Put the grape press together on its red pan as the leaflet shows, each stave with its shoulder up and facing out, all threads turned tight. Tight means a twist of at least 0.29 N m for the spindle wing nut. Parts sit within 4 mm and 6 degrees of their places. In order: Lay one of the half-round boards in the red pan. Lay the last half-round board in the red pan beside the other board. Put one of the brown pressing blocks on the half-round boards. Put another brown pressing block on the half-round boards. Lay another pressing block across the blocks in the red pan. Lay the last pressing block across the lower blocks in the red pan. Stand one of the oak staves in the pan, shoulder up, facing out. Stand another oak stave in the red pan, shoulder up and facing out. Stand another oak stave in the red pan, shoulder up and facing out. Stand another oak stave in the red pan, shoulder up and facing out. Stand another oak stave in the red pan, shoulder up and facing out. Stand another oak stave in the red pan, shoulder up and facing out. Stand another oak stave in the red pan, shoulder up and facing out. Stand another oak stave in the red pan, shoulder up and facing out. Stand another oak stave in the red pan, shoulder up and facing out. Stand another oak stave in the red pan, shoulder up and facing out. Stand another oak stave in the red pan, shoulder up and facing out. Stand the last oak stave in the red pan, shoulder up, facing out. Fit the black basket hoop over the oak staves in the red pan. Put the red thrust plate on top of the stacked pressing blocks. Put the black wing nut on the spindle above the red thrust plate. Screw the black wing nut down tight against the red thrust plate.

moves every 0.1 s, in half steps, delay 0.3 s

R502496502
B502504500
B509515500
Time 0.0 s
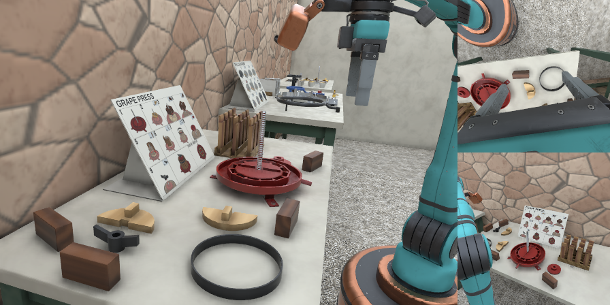C517 R559520408500600500481500402110

B517530499
B524542499
B527547499
B526546500
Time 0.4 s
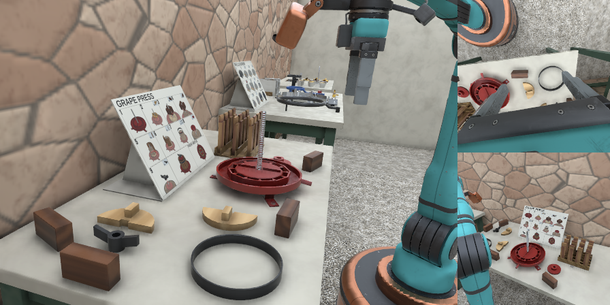C517 R557520405500600500481500402110

B522538500
B514525500
hold
hold
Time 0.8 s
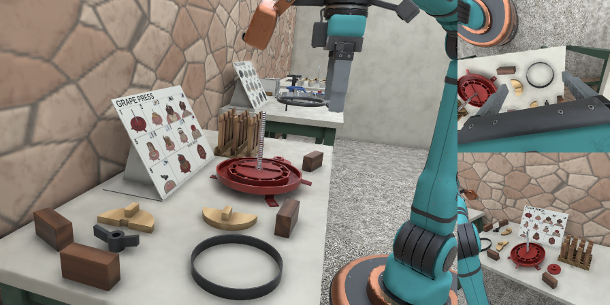C517 R542520389500600500480500402110

hold
hold
hold
hold
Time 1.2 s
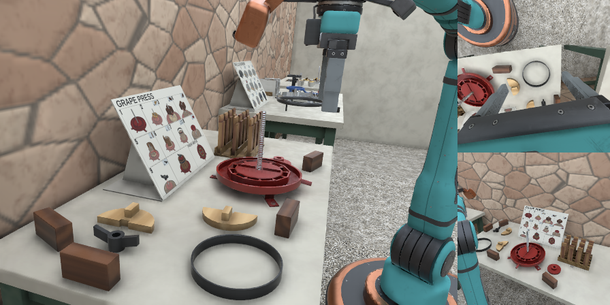C517 R540520386500600500480500402110

hold
E501504
E508522
E519552
E531588
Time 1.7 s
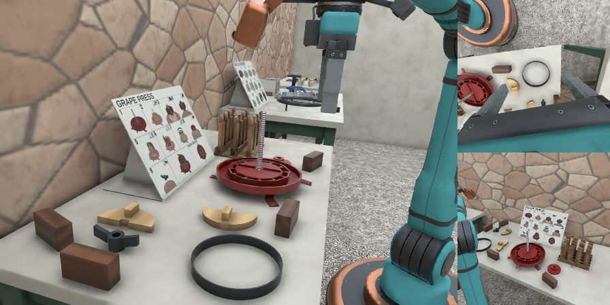C517 R540520385500600500480500402110

E542618
E548636
E549638
E544624
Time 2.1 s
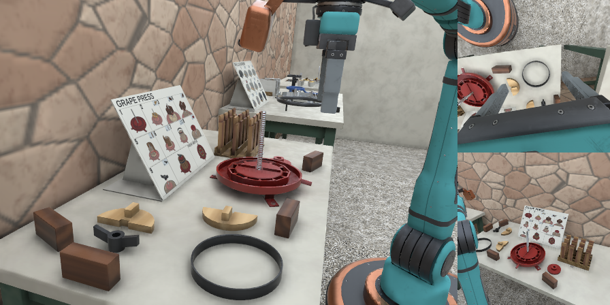C517 R539520385500600500480500402110

E534596
E521559
hold
hold
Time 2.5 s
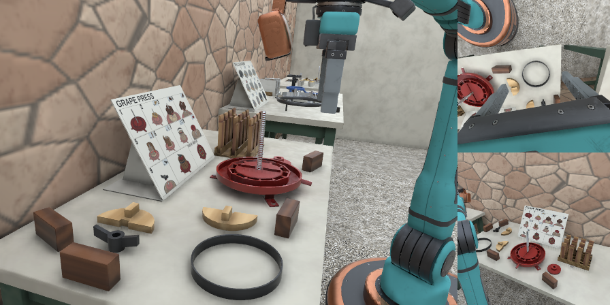C517 R539520385500600500480500402110

hold
hold
hold
hold
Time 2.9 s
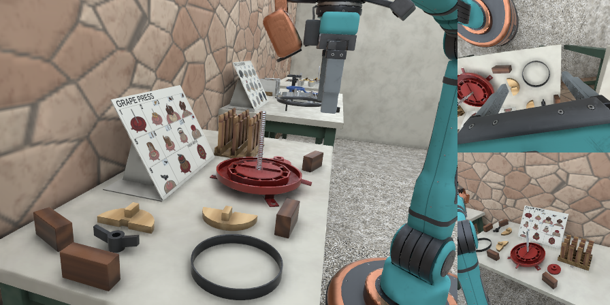C517 R539520385500600500480500402110

R491518518500486500460
R478542535500470500460
R462574558500448498460
R450596576500432498460
R442612588500422498468
R438620595500416498500
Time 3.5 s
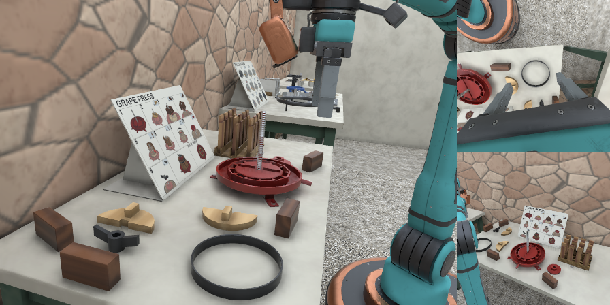C517 R538524388500600500489500401078

R437622599500414498500
R434624599502412499500
R435626599503410499500
R435626599503410499500
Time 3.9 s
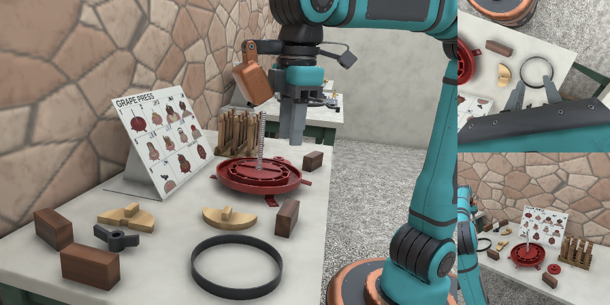C517 R528541401502600500530500404038

R435626599503410499500
R434624599503412500500
R438620596503416500500
R442610589503424501500
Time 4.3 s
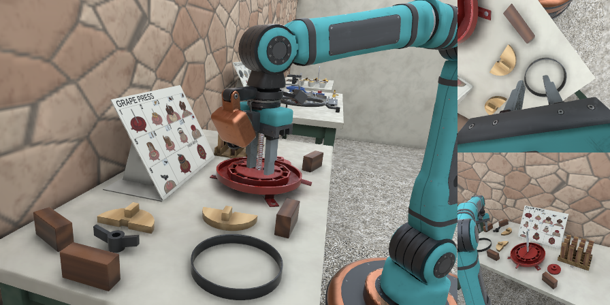C517 R518561416503600502570500429038

R453590573503442501500
R464568556501460502500
R479538534
R490518519
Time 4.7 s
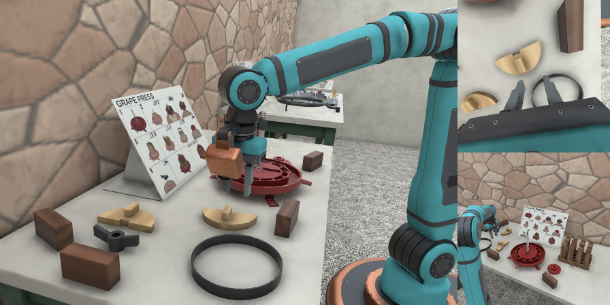C517 R508581430502600504594500466038

hold
hold
hold
hold
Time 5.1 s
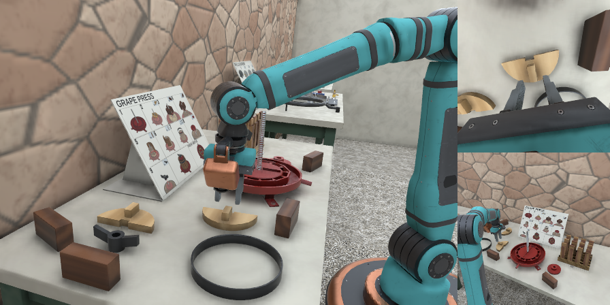C517 R504588436501600505598500479038

hold
R502494502
R502492502
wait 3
R502518502
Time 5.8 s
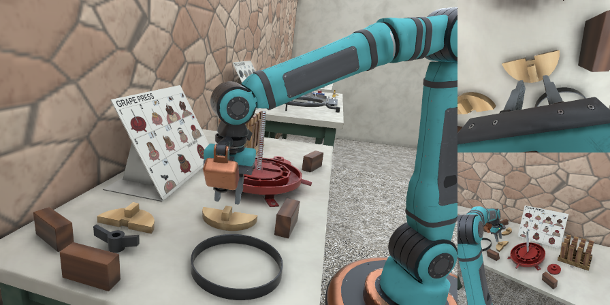C517 R504587436501600505598500479038

R502538502
R502552502
R500548500
R502534500
R502518500500500500462
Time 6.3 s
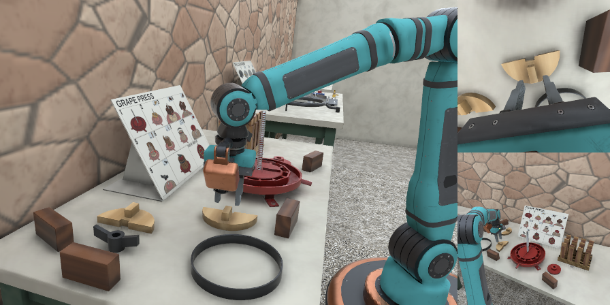C517 R504589436501600505598500479038

hold
hold
hold
R503492503
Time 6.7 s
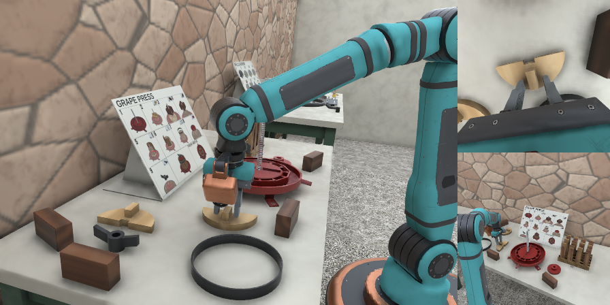C517 R504596436501600505598500479030

R504468507
R508438519
R521410551500504500500
R538400590500506500500
R553410628500508500500
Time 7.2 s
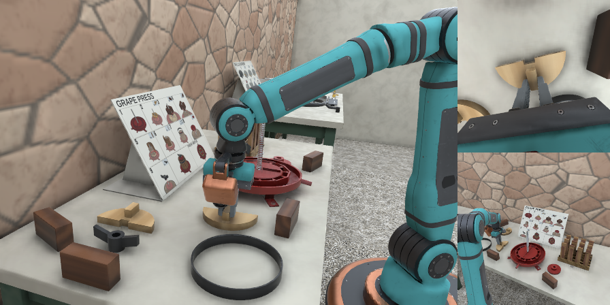C517 R504596436501600505598500479017

R561426650502506500500
R566444663502508500500
R567456669502508500500
R566462667502508499500
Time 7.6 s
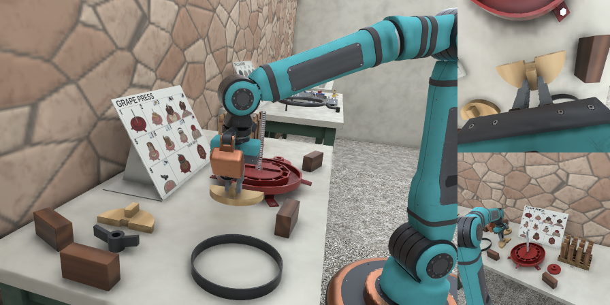C517 R508582447501600504597500476017

R561470655502506499500
R549482628
R537496598
R522502560
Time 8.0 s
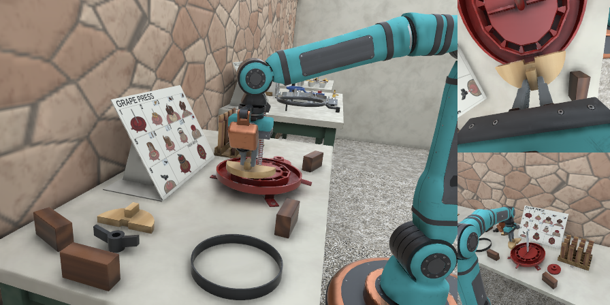C517 R518575472501600504596500473017

hold
hold
hold
hold
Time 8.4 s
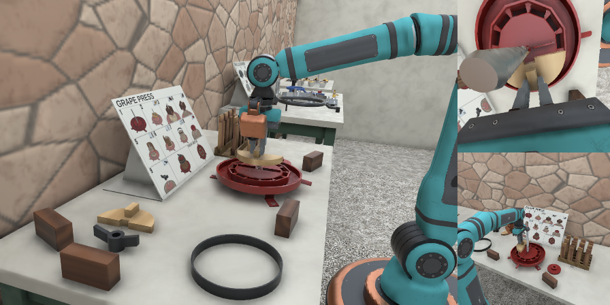C517 R525573489501600504596500471017

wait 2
R501516504
R500536508498502501500
R500548508
R500548506
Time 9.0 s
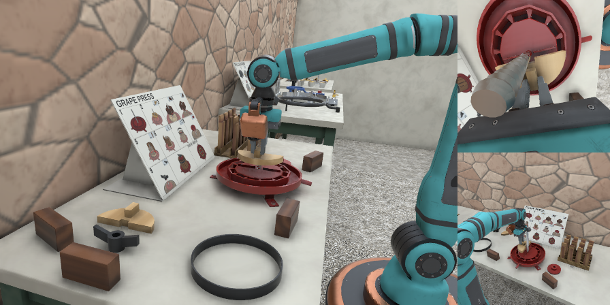C517 R525574491502600505596500471017

R501532502
R503520501
hold
R502502499
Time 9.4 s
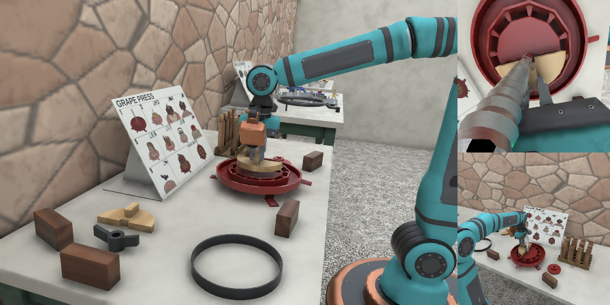C517 R525580492502600504595500470017

hold
hold
hold
R502496499500500500510
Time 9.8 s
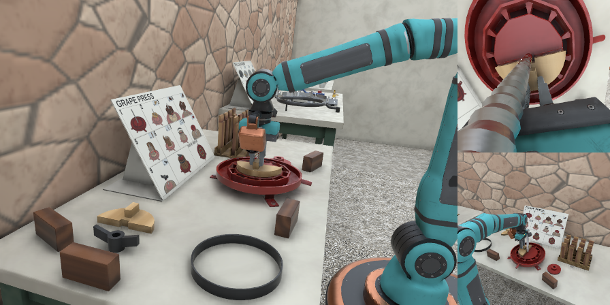C517 R525583492501600504595500470017

hold
hold
hold
R502492499
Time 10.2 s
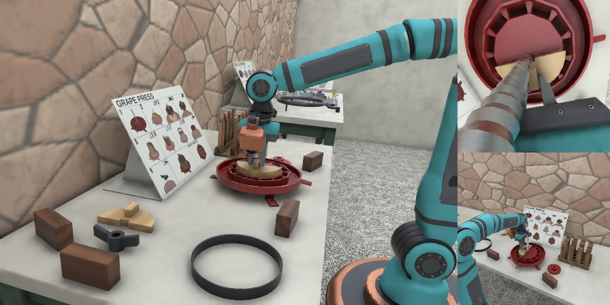C517 R525583492501600504595500470027

R502470499
R499442498501504502500
R493410490501532502500
R484392476500564500500
R461400450500596500500
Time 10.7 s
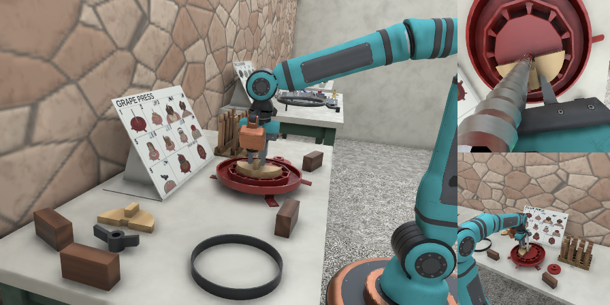C517 R525582492501600504595500470027

R439424424499614498511
R424462404500624500500
R414494392500628500500
R409520390500630500500
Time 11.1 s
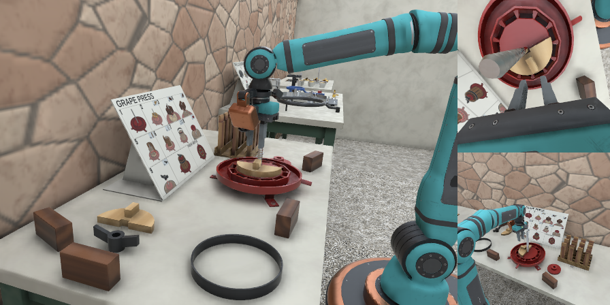C517 R521567488502600504580501441027

R404534393500630500500
R398542398498630499500
R392544405498630500500
R387546413498630500500
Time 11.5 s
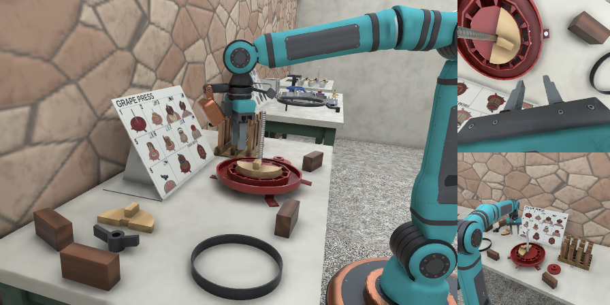C517 R508565472505600502525501403038

R383546418500630502500
R377544425501630502500
R375544430499630503500
R371542437498630501500
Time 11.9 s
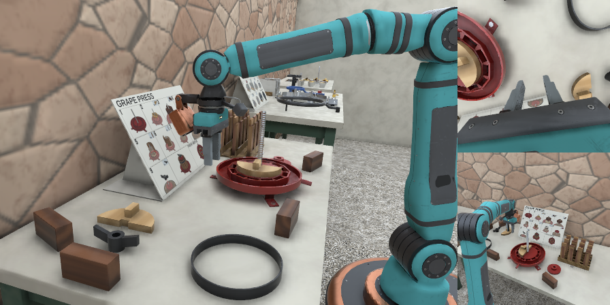C517 R491572457505600498456501410038

R372544442499630502500
R375540449499626502500
R383538453499616502500
R401530462500588502500
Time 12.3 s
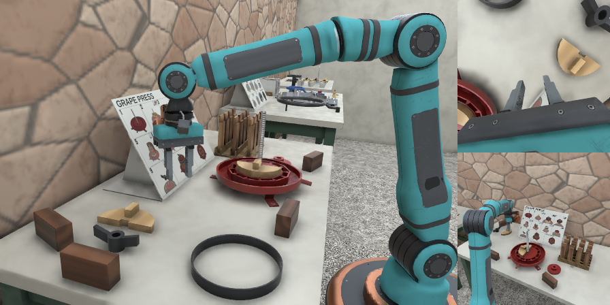C517 R471580446503600496409501459038

R422524470498558502500
R451514482498530502500
R476504493498514500500
R493498498
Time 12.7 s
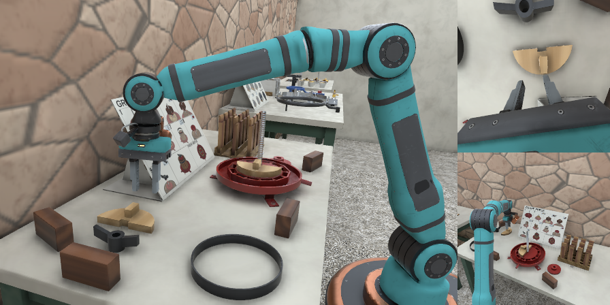C517 R453586439500600496401500517038

R500496500500502500500
hold
hold
R501516502
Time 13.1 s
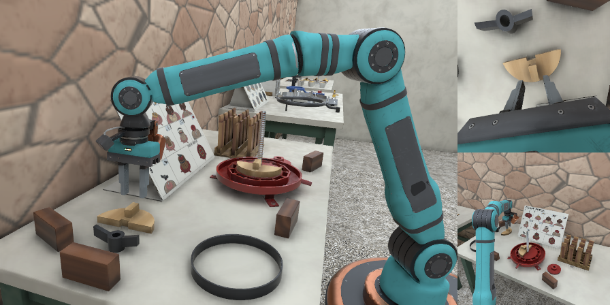C517 R448588437499600495404500526038

R499536502
R499550502
R501546502
R500530500
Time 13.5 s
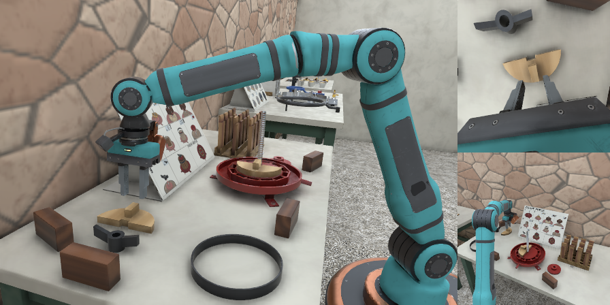C517 R448589437499600495404500527038

R502516501500500500462
hold
hold
hold
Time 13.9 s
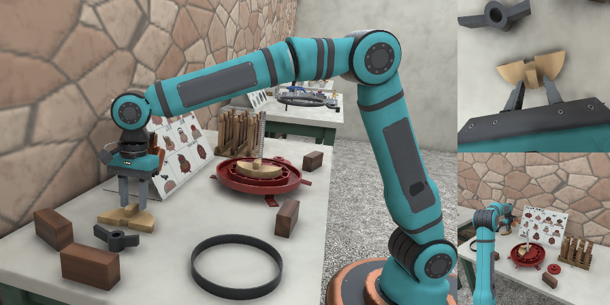C517 R448596437499600495404500527036

R503494503
R509470510
R522442521
R548414547
R576398574
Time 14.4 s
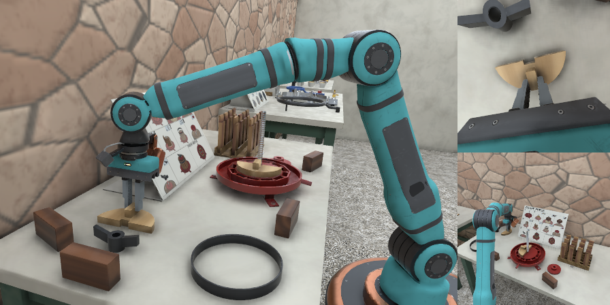C517 R448596437499600495404500526017

R597394598
R608394607
R614396612500502500500
R616398613
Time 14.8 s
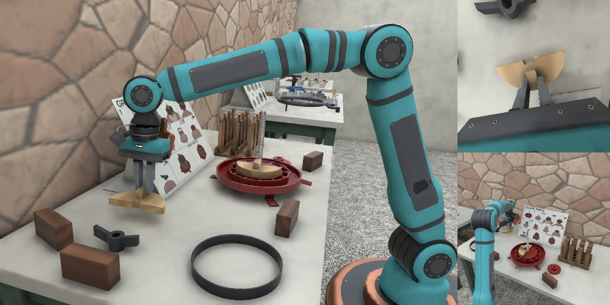C517 R455585445499600495404500527017

R617398615
R617398615
R616396615
R616398615
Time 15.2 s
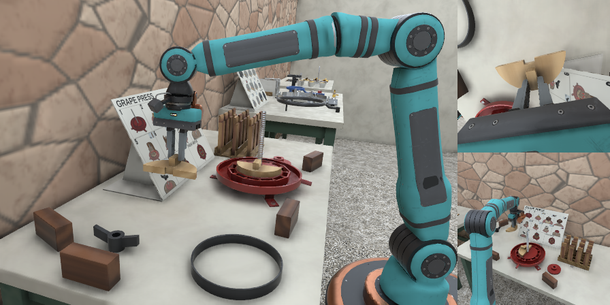C517 R472569462498600495404500527017

R616398615
R616398615
R616398615502502499500
R616396615
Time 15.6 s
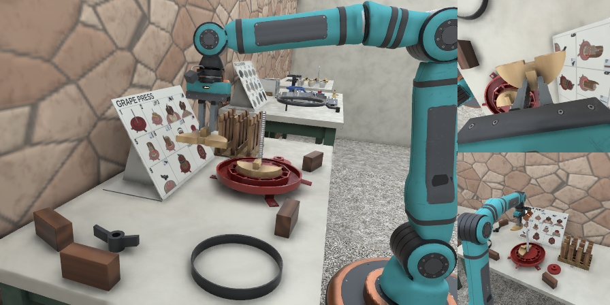C517 R490554479498600495404500527017

R615396613
R616396614
R617398614
R616410612
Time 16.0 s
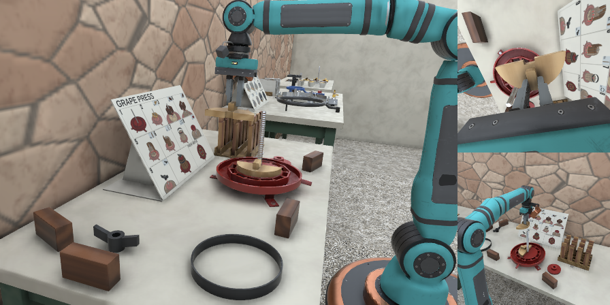C517 R507539497498600495404500528017

R606460598
R588522578
R557592546
R530640516500502500500
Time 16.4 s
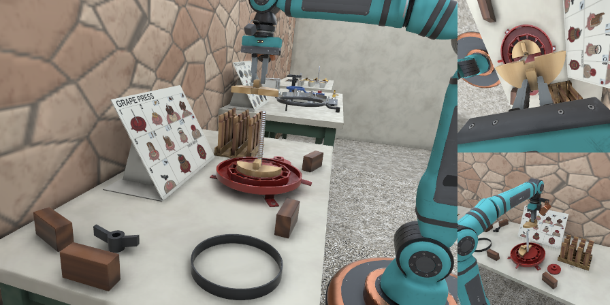C517 R525524515498600495404500528017

R508670493
R499680484500502500500
R496676480
R496662480
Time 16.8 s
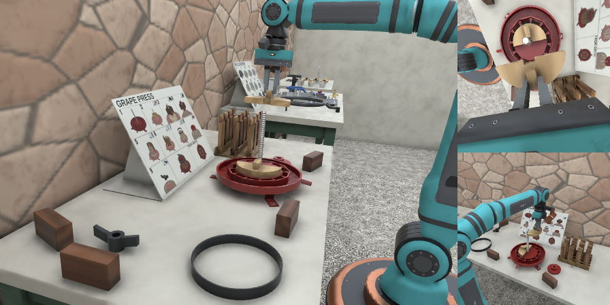C517 R534537522498600495404500529017

R494626475
R495586470
R496544474
R499518484
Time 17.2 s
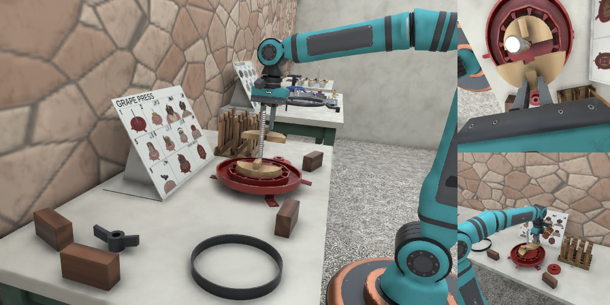C517 R533565520499600495404500529017

hold
hold
hold
hold
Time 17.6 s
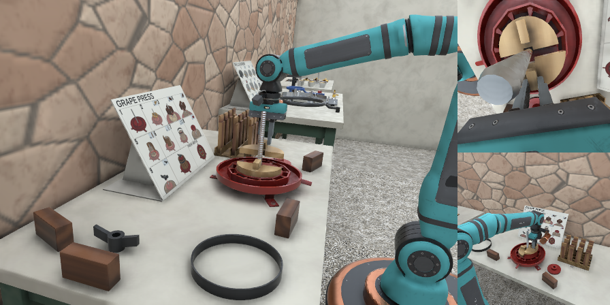C517 R532573516498600495404500529017

hold
hold
R501498498
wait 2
R498516494502500499500
R497536489
R496550489504500499500
R500550492
R501534498
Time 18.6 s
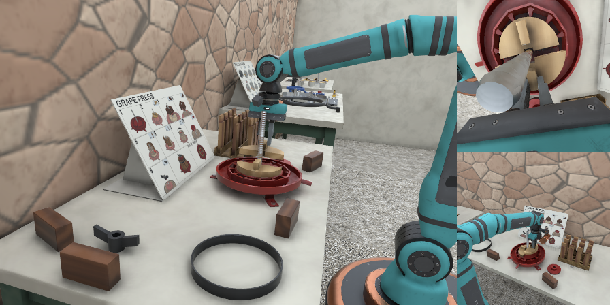C517 R532574516498600495404500529017

R502520499
R502508499
hold
hold
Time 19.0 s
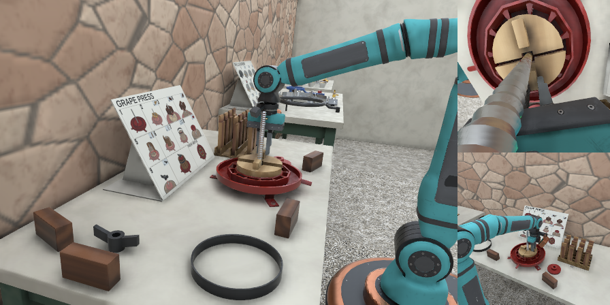C517 R532582514499600497404500529017

hold
hold
hold
R502498499500500500510
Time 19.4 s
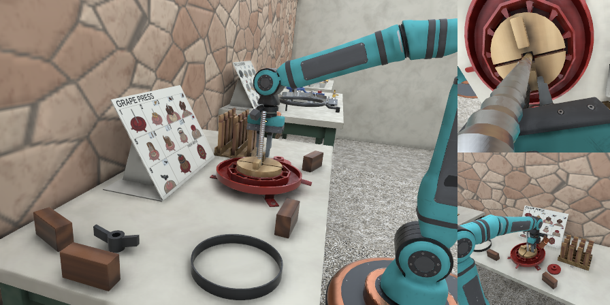C517 R532583514499600496404500529017

hold
hold
hold
R502482499
R502456499501500502500
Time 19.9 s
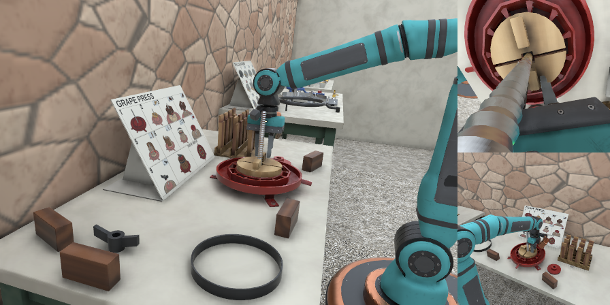C517 R532583514500600496404501530027

R502428501501484502500
R506408505501452502500
R513404515502418499500
R523408530502392500500
R535430548502378500528
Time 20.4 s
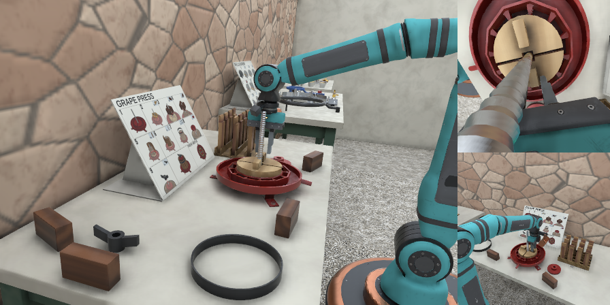C517 R532579514499600496404500528027

R547460566502374500500
R556494575502372500500
R562520576502370501500
R569536571502370501500
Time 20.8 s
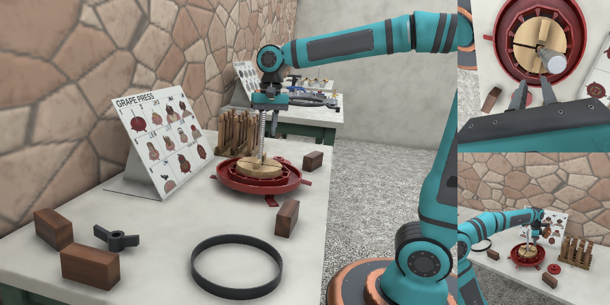C517 R534565518500600497402500480031

R575542561501370501500
R581544551501370502500
R586546542501370502500
R591546533503370501500
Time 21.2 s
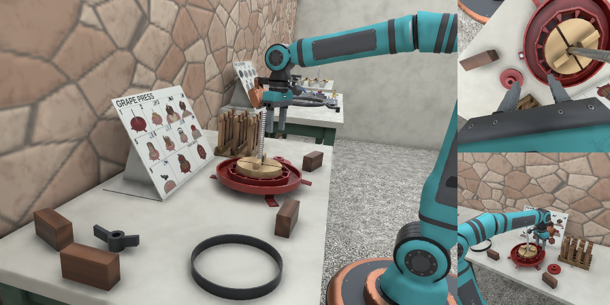C517 R543566530502600498438500422055

R593544527502370502500
R593542523502372502500
R590540519500376502500
R583538514500394500500
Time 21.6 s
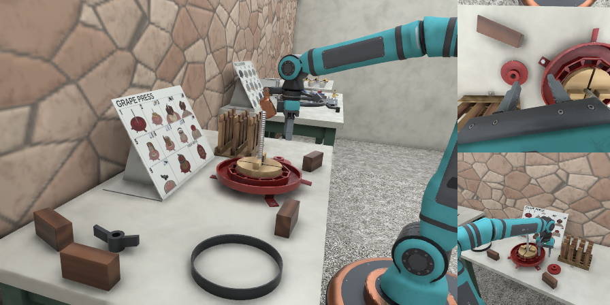C517 R556574537501600500503500400055

R574532510500422500500
R556522505500452500500
R535512502
R517504501502490499500
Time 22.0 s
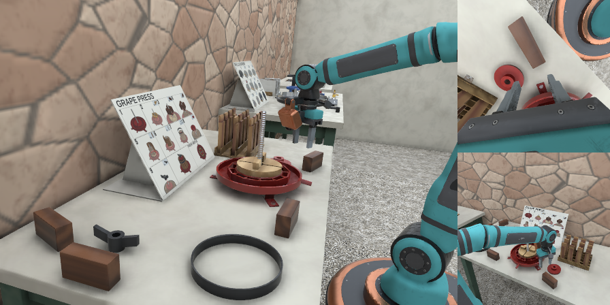C517 R570581541500600500564500423055

hold
hold
R502498499500500500500
hold
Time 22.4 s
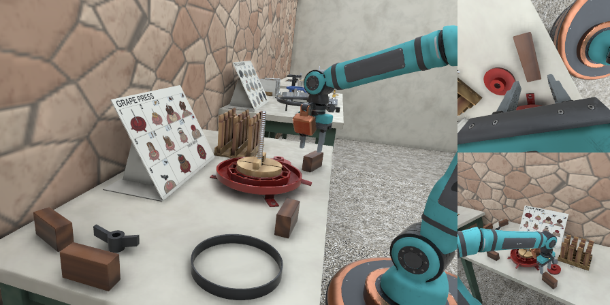C517 R577584541499600500579500438055

R502510499
R500534500
R498552501
R498560501
R500550500
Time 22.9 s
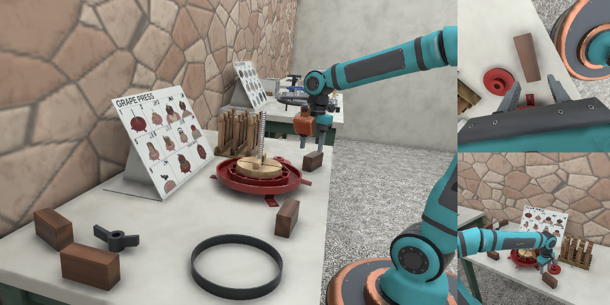C517 R577584541500600500579500439055

R502532499
R502514499500500500460
R502502499500500500460
R502498499500500500460
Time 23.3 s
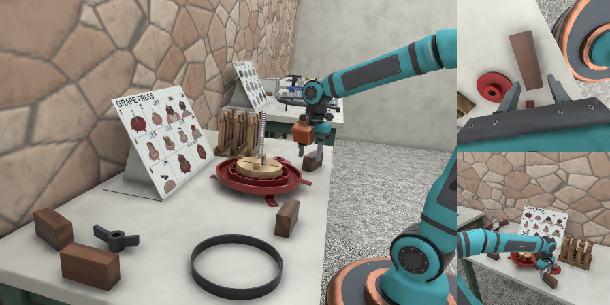C517 R576593542500600500579500439055

hold
R500480497
R499450496500498500500
R487416477500494500500
R468390449500488500500
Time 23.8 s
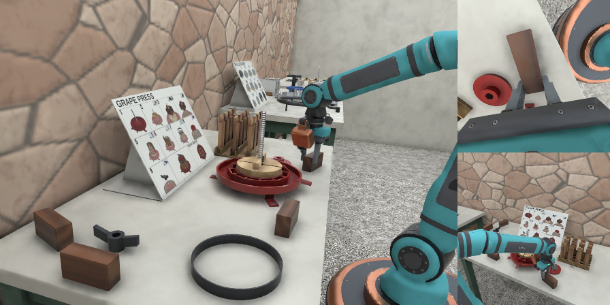C517 R576595542500600500579500439034

R445384414500484500500
R428394384500480500500
R416406366500478500500
R410416356498478501500
